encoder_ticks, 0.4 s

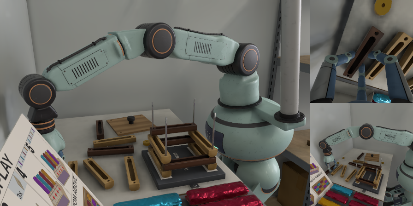R joints -17 63 42 -3 67 -159, 635 206 23, -1 0 -100, -100 5 1, 34, tips 0 -25 148, 21 13 147, -21 13 147. Torso joints 248. Base. Camera 537 885 444, -26 -92 -31, -96 27 0
1851,2760,2523,2014,2814,241,34,0,-25,148,21,13,147,-21,13,147,248,0,0,2048

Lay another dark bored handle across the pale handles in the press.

1843,2687,2595,2012,2815,295,19,0,-8,140,15,1,142,-16,1,143,248,0,0,2048
